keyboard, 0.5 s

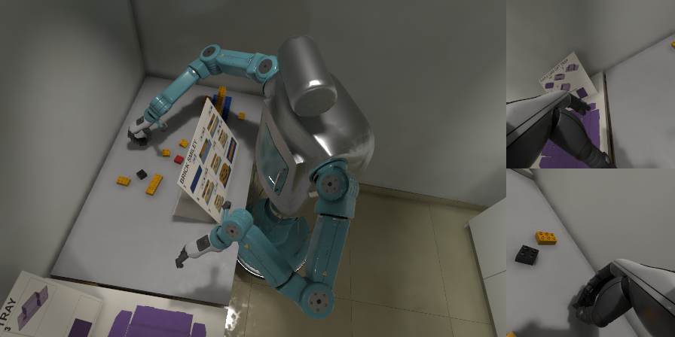R -361 1173 888, -1 100 1, -98 -1 -21, 27, tips 15 24 124, 21 65 126, 4 66 125. L -56 989 324, 0 100 0, 94 -1 35, 96, tips 15 12 123, 21 -106 124, 4 -106 125. Base. Camera 1232, 9 83 55, 99 -11 0

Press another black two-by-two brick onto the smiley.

R> d41 r3 w29 e3 x15
